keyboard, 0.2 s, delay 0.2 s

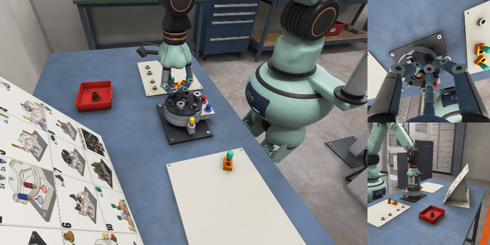R -14 349 525, 0 100 0, 55 0 84, 19, tips 0 -16 146, 16 8 146, -15 10 146. Base. Camera 453, 3 68 73, 100 -4 0

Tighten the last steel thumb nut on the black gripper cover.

> e2 x15 index -1 1 0 middle -1 -2 0
